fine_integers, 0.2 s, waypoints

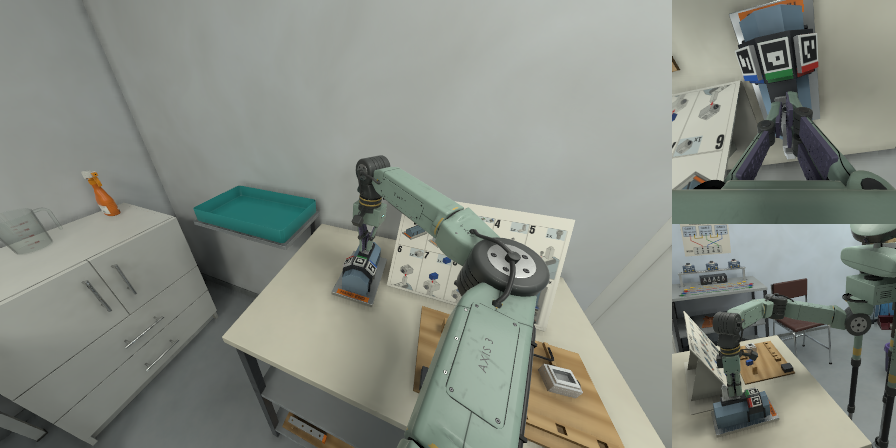R 806 152 923, 0 -1 -100, 21 98 -1, 4. Base. Camera 239 33 1360, 79 31 -53, 37 -93 0
80643,15177,92261,3364,31212,-93,444,0,0,0

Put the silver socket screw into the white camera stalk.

80606,15270,92161,10922,29367,-36,33,-3,-2,-1
